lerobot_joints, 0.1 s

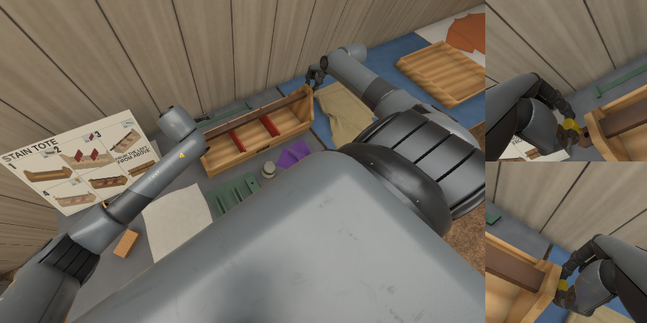R joints -6 59 3 75 62 -45 -2, 461 -663 195, -5 1 -100, 96 -26 -5, 5, tips 17 31 124, 25 60 125, 6 45 63, -14 42 57. L joints 41 13 -68 90 6 -82 80, 532 -94 234, 0 -1 -100, -100 -2 0, 5, tips 17 -31 124, 25 -61 125, 6 -44 67, -13 -41 60. Torso joints 879. Base. Head -36 64. Camera 100 -36 813, 35 -26 -90, -58 -81 0
{"right_j1.pos": -6.3, "right_j2.pos": 59.4, "right_j3.pos": 2.9, "right_j4.pos": 74.6, "right_j5.pos": 62.4, "right_j6.pos": -44.7, "right_j7.pos": -2.2, "right_grip.pos": 6, "right_thumb_x.pos": 16.7, "right_thumb_y.pos": 30.7, "right_thumb_z.pos": 124.0, "right_index_x.pos": 24.7, "right_index_y.pos": 60.3, "right_index_z.pos": 124.8, "right_middle_x.pos": 5.6, "right_middle_y.pos": 45.0, "right_middle_z.pos": 63.2, "right_ring_x.pos": -13.5, "right_ring_y.pos": 42.4, "right_ring_z.pos": 56.9, "left_j1.pos": 40.8, "left_j2.pos": 13.0, "left_j3.pos": -68.2, "left_j4.pos": 89.9, "left_j5.pos": 5.9, "left_j6.pos": -82.3, "left_j7.pos": 80.0, "left_grip.pos": 5, "left_thumb_x.pos": 16.6, "left_thumb_y.pos": -30.6, "left_thumb_z.pos": 123.9, "left_index_x.pos": 24.7, "left_index_y.pos": -60.6, "left_index_z.pos": 125.5, "left_middle_x.pos": 5.6, "left_middle_y.pos": -44.1, "left_middle_z.pos": 66.6, "left_ring_x.pos": -13.4, "left_ring_y.pos": -41.4, "left_ring_z.pos": 59.5, "t1.pos": 879.2, "forward.pos": 0.0, "left.pos": 0.0, "turn_left.pos": 0.0, "pan.pos": -35.8, "tilt.pos": 64.1}

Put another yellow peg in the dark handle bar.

{"right_j1.pos": -6.1, "right_j2.pos": 59.4, "right_j3.pos": 2.7, "right_j4.pos": 74.2, "right_j5.pos": 62.5, "right_j6.pos": -44.7, "right_j7.pos": -2.4, "right_grip.pos": 0, "right_thumb_x.pos": 19.6, "right_thumb_y.pos": 42.4, "right_thumb_z.pos": 121.0, "right_index_x.pos": 23.7, "right_index_y.pos": 48.9, "right_index_z.pos": 121.2, "right_middle_x.pos": 5.6, "right_middle_y.pos": 45.0, "right_middle_z.pos": 63.1, "right_ring_x.pos": -13.4, "right_ring_y.pos": 42.4, "right_ring_z.pos": 56.8, "left_j1.pos": 40.3, "left_j2.pos": 12.6, "left_j3.pos": -68.4, "left_j4.pos": 89.3, "left_j5.pos": 5.6, "left_j6.pos": -82.0, "left_j7.pos": 80.7, "left_grip.pos": 0, "left_thumb_x.pos": 18.3, "left_thumb_y.pos": -37.1, "left_thumb_z.pos": 122.5, "left_index_x.pos": 23.7, "left_index_y.pos": -54.3, "left_index_z.pos": 123.5, "left_middle_x.pos": 5.6, "left_middle_y.pos": -44.1, "left_middle_z.pos": 66.1, "left_ring_x.pos": -13.5, "left_ring_y.pos": -41.8, "left_ring_z.pos": 59.1, "t1.pos": 879.1, "forward.pos": 0.0, "left.pos": 0.0, "turn_left.pos": 0.0, "pan.pos": -35.8, "tilt.pos": 64.1}
